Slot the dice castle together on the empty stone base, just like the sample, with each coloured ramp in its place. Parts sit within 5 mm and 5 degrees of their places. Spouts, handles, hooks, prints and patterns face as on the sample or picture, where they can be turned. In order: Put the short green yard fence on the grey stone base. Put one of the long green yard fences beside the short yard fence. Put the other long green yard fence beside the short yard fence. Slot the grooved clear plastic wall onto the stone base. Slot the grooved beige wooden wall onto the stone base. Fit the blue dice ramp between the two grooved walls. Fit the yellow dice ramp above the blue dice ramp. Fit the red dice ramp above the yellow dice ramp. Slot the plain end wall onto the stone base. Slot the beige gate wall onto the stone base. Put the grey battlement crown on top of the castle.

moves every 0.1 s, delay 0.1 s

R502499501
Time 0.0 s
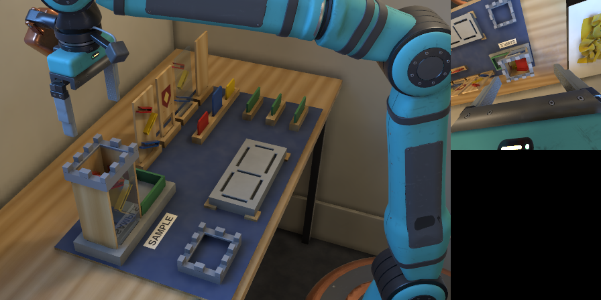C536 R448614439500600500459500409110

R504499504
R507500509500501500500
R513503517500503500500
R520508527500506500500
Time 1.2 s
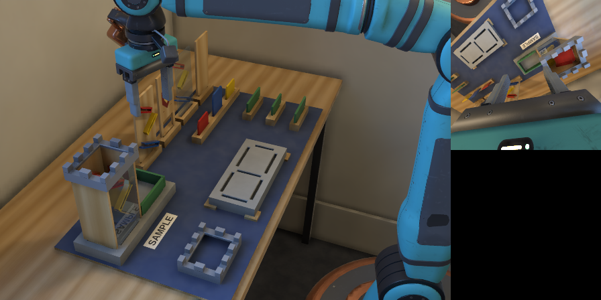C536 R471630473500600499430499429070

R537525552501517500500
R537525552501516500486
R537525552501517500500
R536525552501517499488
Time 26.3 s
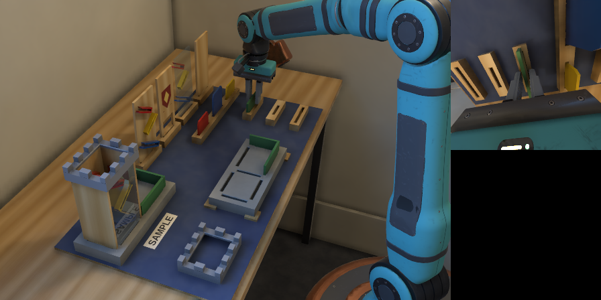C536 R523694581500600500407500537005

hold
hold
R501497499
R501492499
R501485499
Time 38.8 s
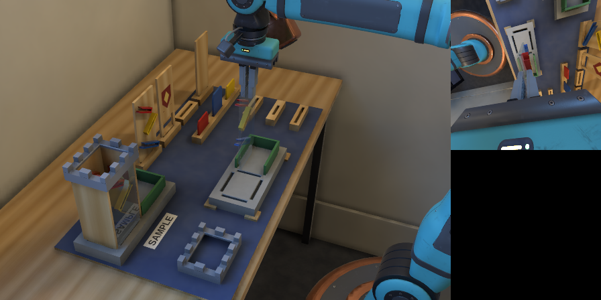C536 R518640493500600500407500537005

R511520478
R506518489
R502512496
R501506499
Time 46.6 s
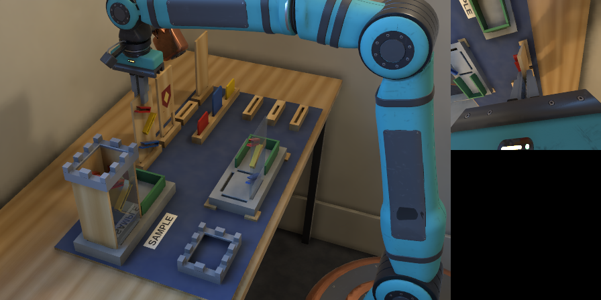C536 R453657520500600500407500537005

R501483500
R502475499
R507470496
R514470492
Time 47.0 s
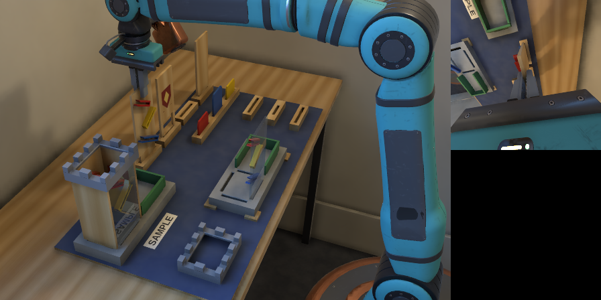C536 R454650520500600500407500537005

R525473485
R536479479
R547484473
R554488470
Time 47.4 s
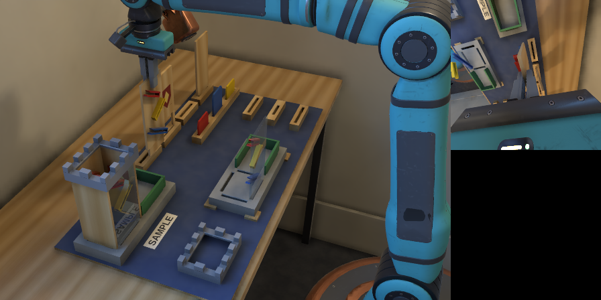C536 R465643514500600500407500537005

R558491468
R559493467
R559495466
R558497467
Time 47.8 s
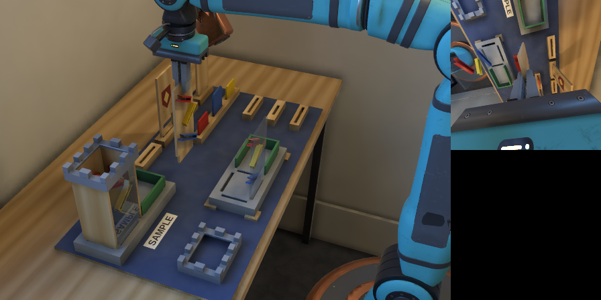C536 R485640503500600500407500537005

R554500469
R548504473
R537510479
R525516486
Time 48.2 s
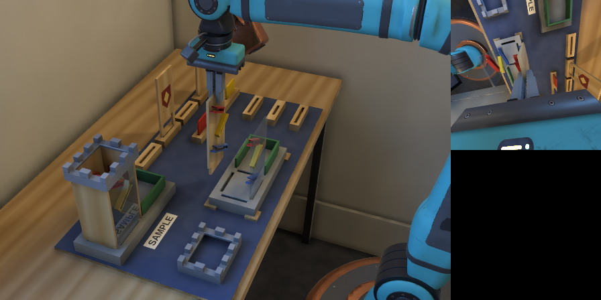C536 R502642494500600500407500537005

R514517492
R506514496
R503508499
R501503500
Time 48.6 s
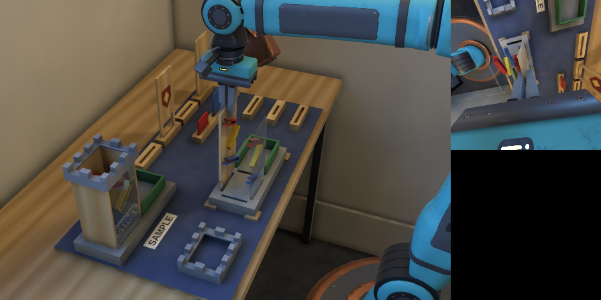C536 R505647492500600500407500537005

hold
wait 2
R500501500
R500503500
R500505500
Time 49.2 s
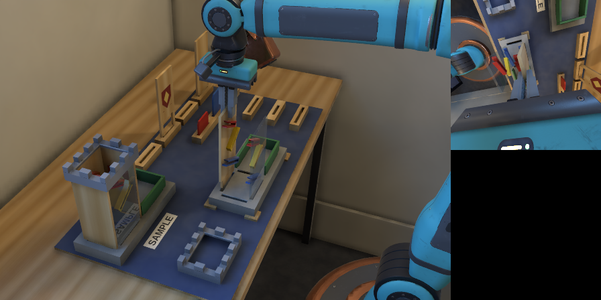C536 R505648492500600500407500537005

R501506500
R501506500
R501506500
R501506500
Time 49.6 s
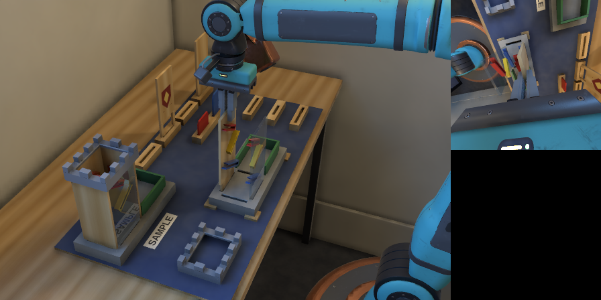C536 R505651492500600500407500537005

R501506500
R501506500
R501506500
R501506499
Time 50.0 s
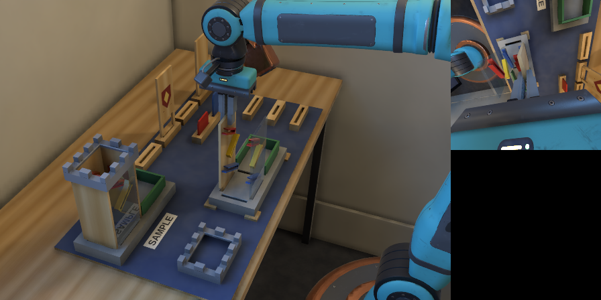C536 R505653492500600500407500537005

R501506499
R501506499
R501506500
hold
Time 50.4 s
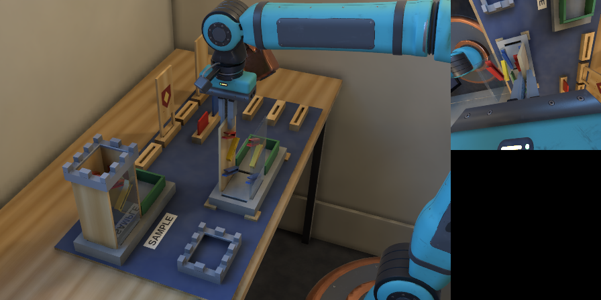C536 R505656492500600500407500537005

hold
hold
R501500500500500500523
hold
hold
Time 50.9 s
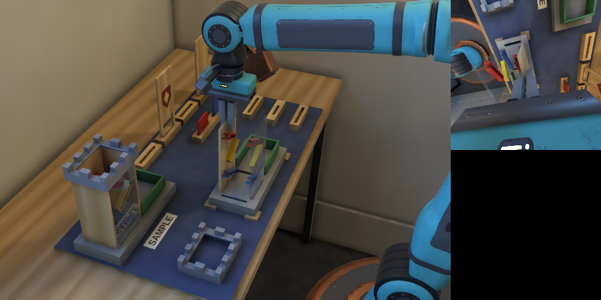C536 R505656492500600500407500537015

hold
R501497499
R501493499
R500487500
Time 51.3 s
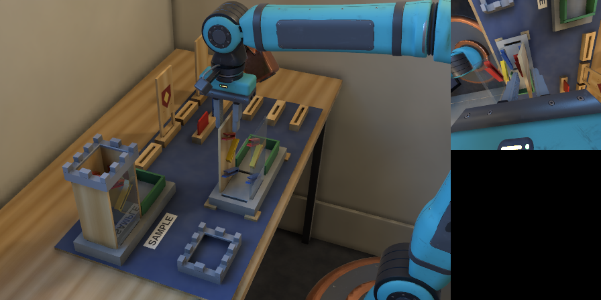C536 R505656492500600500407500537028

R500478500
R500474504
R499474513
R497479526
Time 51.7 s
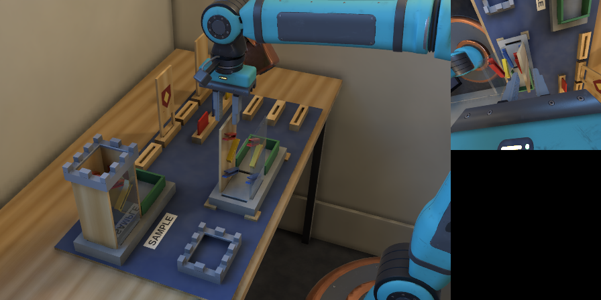C536 R505649493500600500407500537028

R495489540
R495499551
R495508559
R495515563
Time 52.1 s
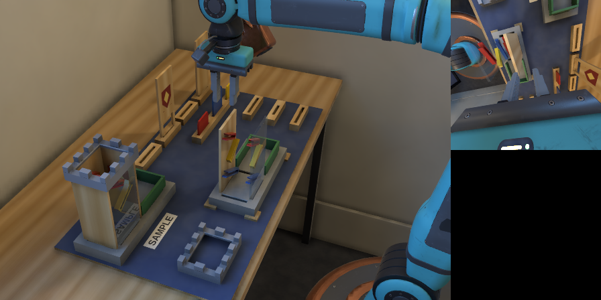C536 R503646507500600499407500537028

R496519565
R497522565
R497525564
R497525564
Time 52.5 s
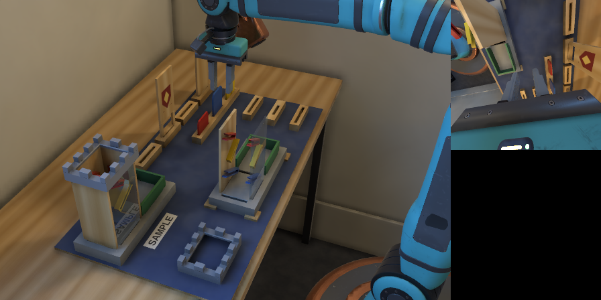C536 R501653529500600499407501537028

R497526564
R497526563
R497528562
R496529560
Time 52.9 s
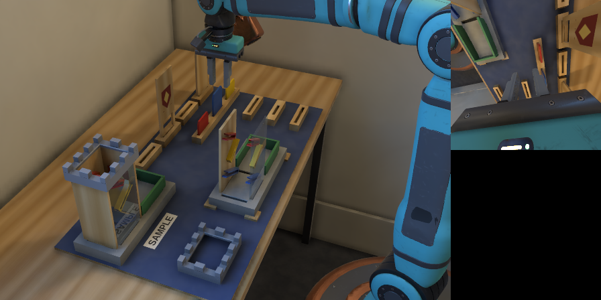C536 R499662551500600499407501537028

R497531556
R497531547
R499533532
R499533518
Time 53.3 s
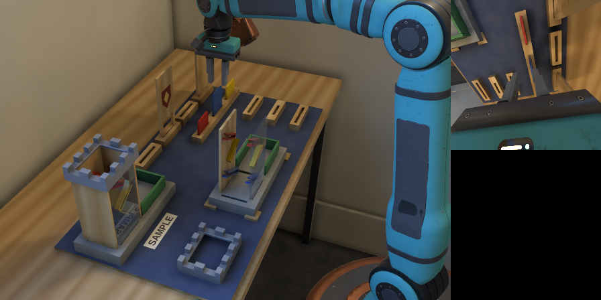C536 R497673570500600499407501537028

R500530507
R500524502
R500517499
R500511499
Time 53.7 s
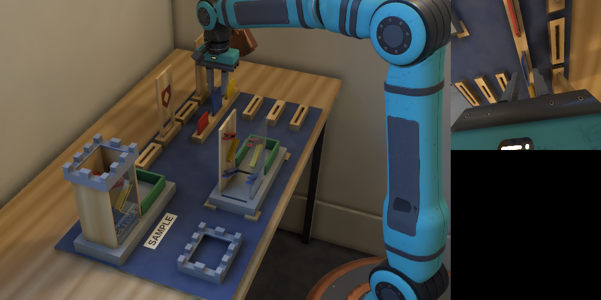C536 R497683573500600500407500537028

hold
hold
hold
hold
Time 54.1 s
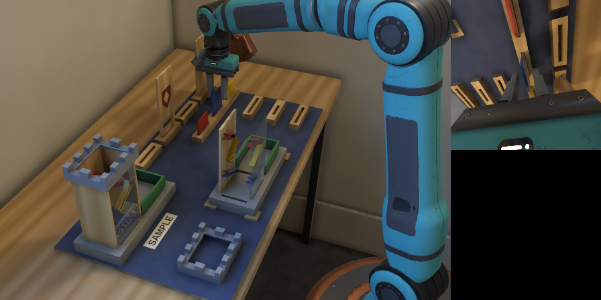C536 R497685573500600500407500537028

hold
hold
R500498498
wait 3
R500498499500500500472
hold
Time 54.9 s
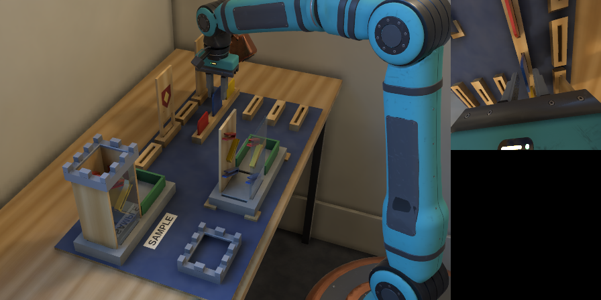C536 R497685573500600500407500537028

hold
hold
hold
R501495498
R501490498
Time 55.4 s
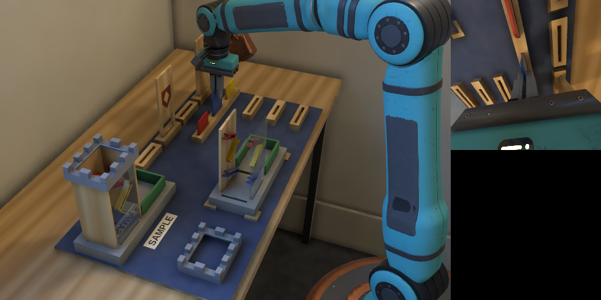C536 R497685573500600500407500537004

R501481498
R501473498
R500470491501497499500
R500471481502494497500
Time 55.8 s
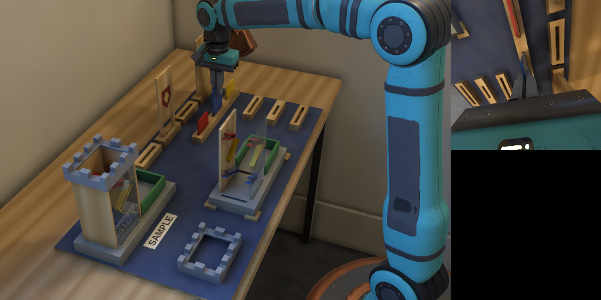C536 R497679573500600500407500537004

R499476468504489494500
R499480456506486492500
R496483447507483490500
R494484441507482490500
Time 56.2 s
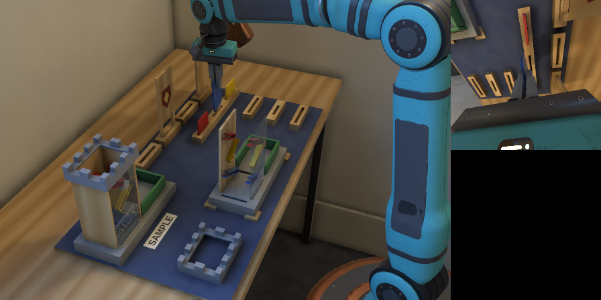C536 R497671562507600506403505524004

R492485438506482490500
R490484438506482490500
R489484437507482490500
R488484437507482490500
